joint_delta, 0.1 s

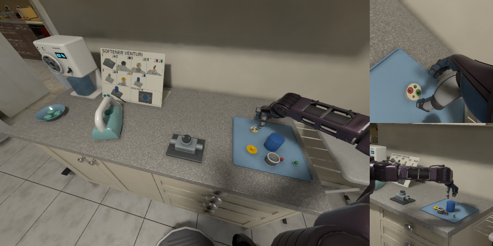R joints 91 81 -104 95 59 -52 54, 491 -464 74, 0 1 -100, 89 -45 0, 53, tips 13 6 105, 20 72 106, 5 73 105, -8 34 56, -18 33 50. Torso joints 716. Base. Camera 129 -21 528, 68 -15 -72, -21 -98 0

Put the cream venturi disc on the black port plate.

R480496494496477519530501t500500500i500501500m500500500r500500500l500500500 B500500500
